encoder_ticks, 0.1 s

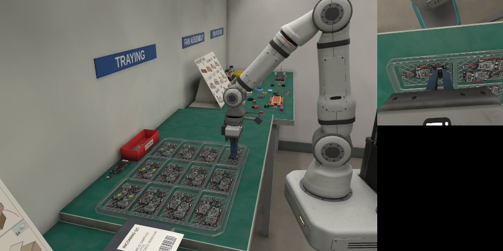R joints 21 2 137 0 41 -4, 358 -113 919, 0 0 -100, 29 96 0, 12. Torso joints 430. Base. Camera 490 873 1410, 3 -93 -35, -100 -2 -3
2285,2069,3612,2051,2515,2002,12,430,0,0,2048

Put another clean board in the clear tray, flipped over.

2286,2095,3625,2051,2477,2002,9,430,0,0,2048
